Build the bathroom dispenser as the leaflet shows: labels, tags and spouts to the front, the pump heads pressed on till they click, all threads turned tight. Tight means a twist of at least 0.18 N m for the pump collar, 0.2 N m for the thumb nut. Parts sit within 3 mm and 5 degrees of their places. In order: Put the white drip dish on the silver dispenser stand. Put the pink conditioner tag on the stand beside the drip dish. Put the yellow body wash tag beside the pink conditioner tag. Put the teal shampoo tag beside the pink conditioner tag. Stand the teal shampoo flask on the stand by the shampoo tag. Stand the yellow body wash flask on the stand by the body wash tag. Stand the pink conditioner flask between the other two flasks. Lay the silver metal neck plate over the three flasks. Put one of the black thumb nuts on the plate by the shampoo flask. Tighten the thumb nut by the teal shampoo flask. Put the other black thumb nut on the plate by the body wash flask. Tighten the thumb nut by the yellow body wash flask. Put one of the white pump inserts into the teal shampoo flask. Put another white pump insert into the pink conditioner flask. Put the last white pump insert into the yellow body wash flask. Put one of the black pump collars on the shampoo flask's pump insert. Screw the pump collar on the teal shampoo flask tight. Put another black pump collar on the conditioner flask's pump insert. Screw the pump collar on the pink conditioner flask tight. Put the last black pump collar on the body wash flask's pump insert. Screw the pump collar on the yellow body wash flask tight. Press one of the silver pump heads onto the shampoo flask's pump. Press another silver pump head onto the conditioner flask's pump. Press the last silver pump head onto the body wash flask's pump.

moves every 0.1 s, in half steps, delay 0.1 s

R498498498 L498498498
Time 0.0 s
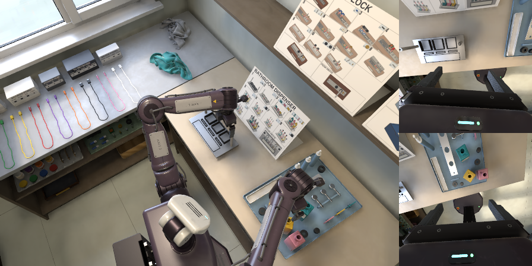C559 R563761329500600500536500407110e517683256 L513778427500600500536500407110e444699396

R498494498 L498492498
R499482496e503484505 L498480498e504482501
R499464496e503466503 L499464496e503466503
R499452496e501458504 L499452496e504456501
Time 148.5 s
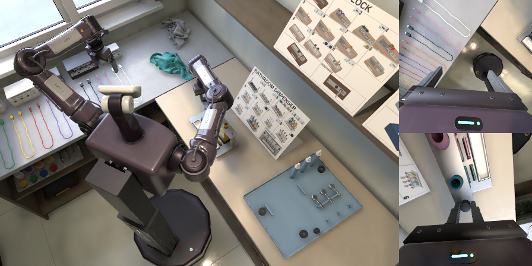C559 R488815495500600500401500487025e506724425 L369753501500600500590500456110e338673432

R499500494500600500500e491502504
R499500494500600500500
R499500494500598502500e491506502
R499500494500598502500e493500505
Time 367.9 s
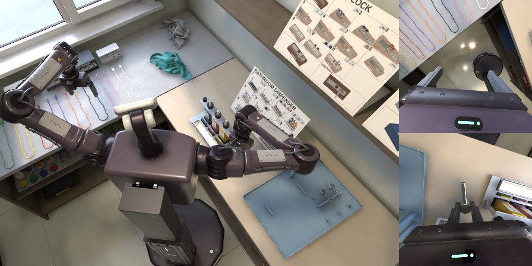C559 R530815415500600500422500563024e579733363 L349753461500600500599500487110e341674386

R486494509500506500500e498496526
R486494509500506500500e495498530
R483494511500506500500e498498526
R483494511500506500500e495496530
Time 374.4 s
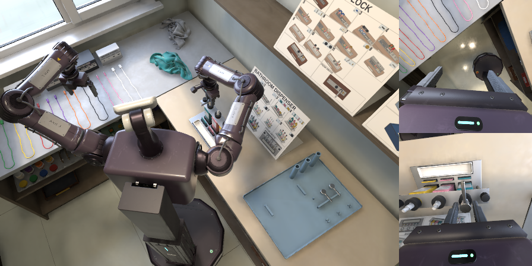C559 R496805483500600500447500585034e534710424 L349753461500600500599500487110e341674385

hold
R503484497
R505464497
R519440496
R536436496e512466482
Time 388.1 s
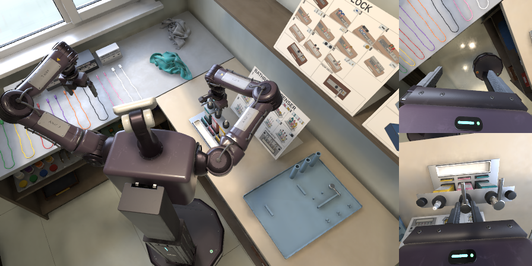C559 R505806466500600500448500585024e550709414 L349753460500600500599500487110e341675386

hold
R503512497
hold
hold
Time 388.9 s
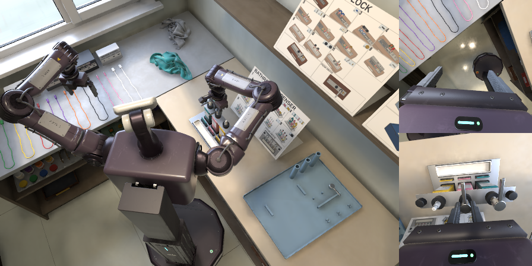C559 R506806466500600500447500585024e550709413 L349753461500600500599500487110e341675386

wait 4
R500498498
R500500498500500500510
hold
hold
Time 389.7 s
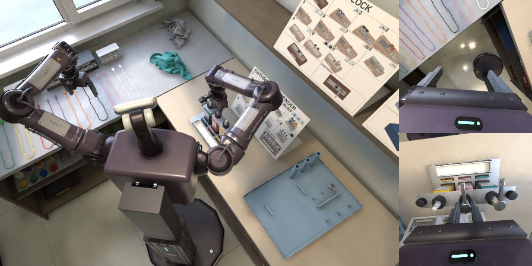C559 R506806466500600500448500585024e550709413 L349753461500600500599500487110e341675385

R502500498
hold
hold
hold
R501482496
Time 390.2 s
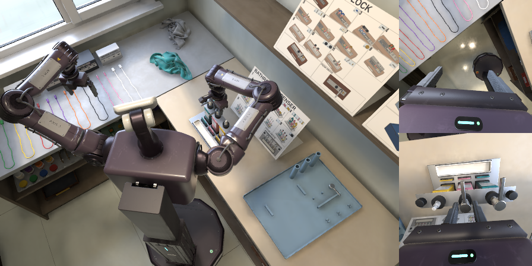C559 R506806467500600500448500585034e550709413 L349753461500600500599500487110e341675385

R505462495
R524444483
R546444467500498500500
R573484451500496500500e549492445
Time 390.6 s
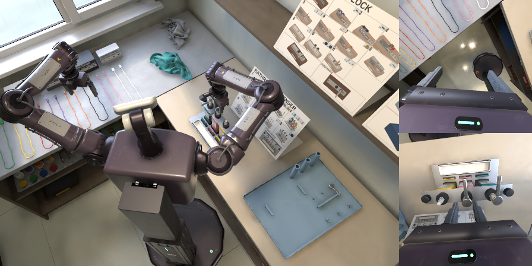C559 R509797464500600500447500585034e555705407 L349753461500600500599500487110e341675385

R594534439500496500500e562516436
R603554435500494500500e563532430
R603554435500492500500e558532423
R603548433500488500500
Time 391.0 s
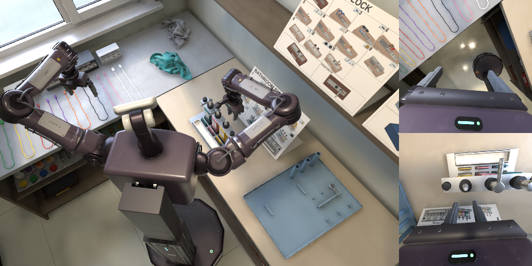C559 R529803451500600500444500583034e569710390 L349753461500600500599500487110e341675385

R604540431500482500500
R604532429500476500500
R606524430500470498500
R608514428498464498500
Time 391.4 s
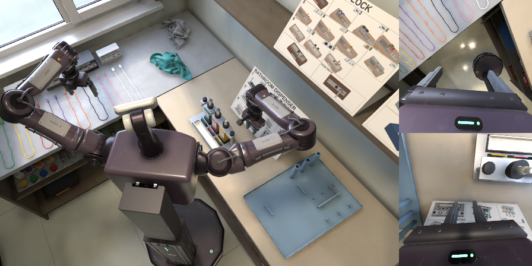C559 R552812436499600500431499573034e578720367 L349753461500600500599500487110e341675385

R610506428498460500500
R608502428500456500500
R608496428500452498500e496538419
R610494428500450498500e492506437 Le501498506
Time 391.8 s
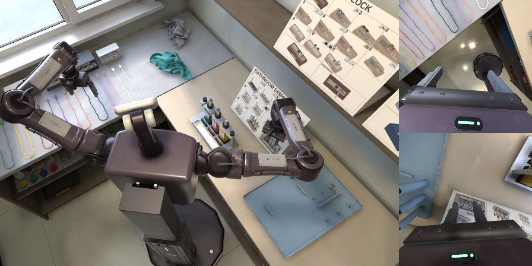C559 R576814419499600500412499547034e578732345 L349753461500600500599500487110e341675386

R610494428498452498500e493492451
R617492426498448498500e493490459
R613492427500450498500e492480470 Le503500505
R608492430500452500500e496472483
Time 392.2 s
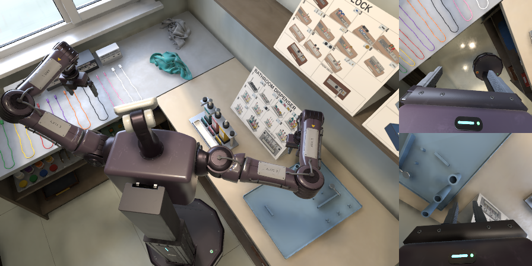C559 R601812403500600500401500512034e576729335 L349753461500600500599500487110e341675386

R608494430500450500500e498470498
R608494430500450498500e502468511 Le499500504
R608498432500452498500e506474526 Le506496501
R600520436500454498500e509496541
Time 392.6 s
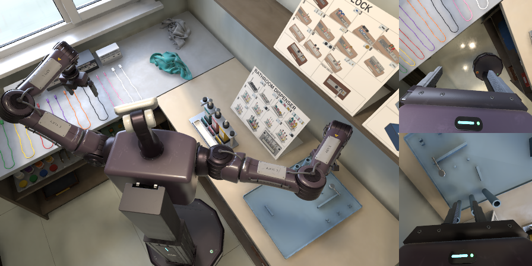C559 R626811387500600500403500475034e576723338 L350753461500600500599500487110e341674386

R589548442500458498500e512520554
R560576460500472498500
R529594480500486498500
R508582492
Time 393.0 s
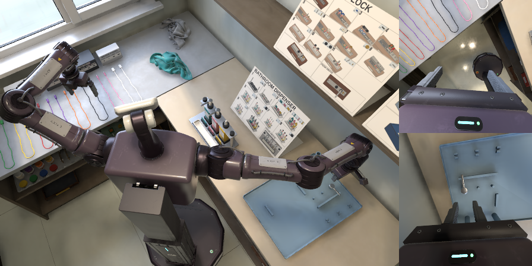C559 R643825376500600500413500451034e579729349 L350752461500600500599500487110e341674386

R498558498
R496538499
R496524499
R496512499500500500500
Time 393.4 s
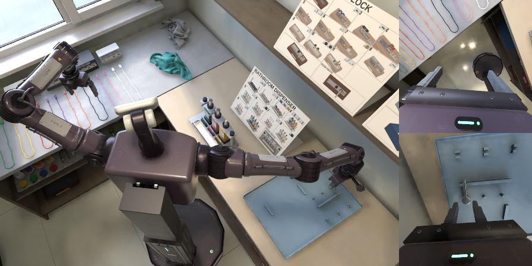C559 R643837375500600500414500450034e579733353 L349753461500600500599500487110e341674386

R496506499
R498502500
hold
hold
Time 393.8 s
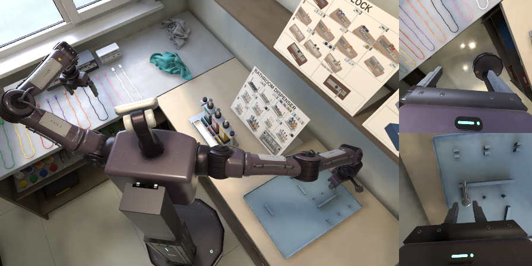C559 R643838376500600500414500450034e579734354 L350753461500600500599500487110e341674386

hold
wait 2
R494496499
hold
hold
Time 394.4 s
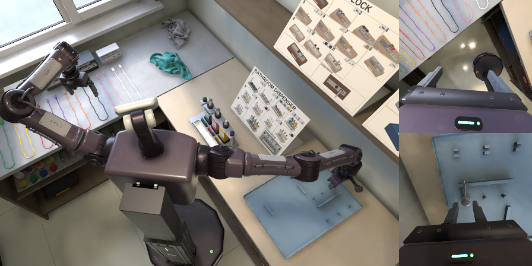C559 R643838375500600500414500450034e579733353 L350753461500600500599500487110e341674386

hold
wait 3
R498510500
R498524500
R498530500
